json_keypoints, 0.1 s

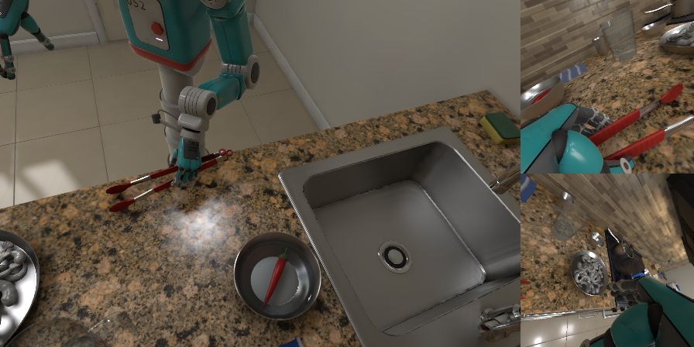R 362 12 305, 0 0 -100, 100 0 0, 63, tips 10 -8 81, 14 69 82, 3 70 83, -8 70 80, -19 69 68. L 315 190 52, 34 -36 -87, -74 -67 0, 31, tips 10 -8 81, 13 -49 82, 3 -48 82, -8 -46 80, -19 -42 72. Camera 612 463 632, -55 -16 -82, -40 91 9
{"right": {"points": [362.3, 11.7, 425.2, 320.3, 11.4, 305.3, 403.7, 11.6, 305.1], "thumb": [9.8, -7.6, 81.3], "index": [13.9, 69.4, 82.1], "middle": [2.6, 69.8, 82.7], "ring": [-8.3, 70.1, 80.3], "little": [-18.6, 68.6, 67.6]}, "left": {"points": [274.7, 234.0, 156.5, 296.2, 173.3, 52.1, 333.5, 207.3, 52.3], "thumb": [10.4, -8.1, 81.0], "index": [13.4, -49.2, 82.3], "middle": [2.8, -48.0, 82.2], "ring": [-8.5, -45.9, 80.1], "little": [-18.6, -42.1, 72.3]}}

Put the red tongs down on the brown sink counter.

{"right": {"points": [362.2, 11.5, 425.1, 320.3, 11.3, 305.2, 403.7, 11.5, 305.1]}, "left": {"points": [273.1, 236.4, 138.5, 300.4, 180.9, 34.2, 326.3, 204.7, 34.2], "thumb": [10.7, -13.7, 80.7], "index": [13.5, -46.3, 81.5], "middle": [3.0, -45.9, 82.3], "ring": [-8.4, -45.4, 79.9], "little": [-18.5, -42.6, 72.2]}}
